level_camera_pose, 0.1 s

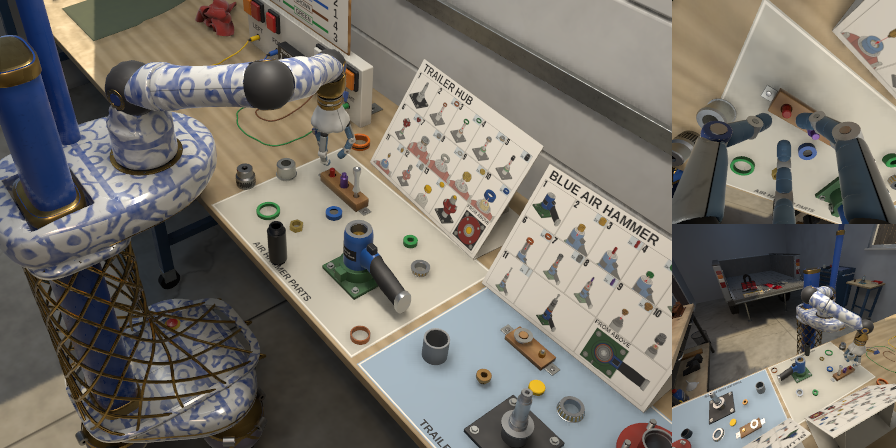R -8 1140 1485, 1 100 1, 63 0 -78, 32, tips 0 -24 146, 21 12 147, -21 12 147. Base. Camera 1231, 0 68 73, 100 0 0
R498785621501600501563500422032t500500500i500500500m500500500 B500500500

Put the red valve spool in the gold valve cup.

R499792621501600501563500422033
